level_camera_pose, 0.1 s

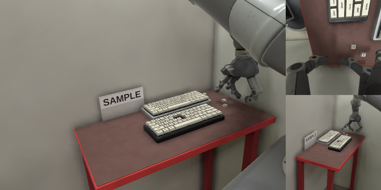R 377 384 816, 6 100 -4, -34 6 94, 29, tips 0 -27 158, 30 124 157, 0 25 160, -30 124 157. Camera 443, -3 38 92, 100 8 0
R594596454506600496466506594029t500500500i500500500m500500500r500500500

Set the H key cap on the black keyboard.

R589596461503600500471501596029i500499501
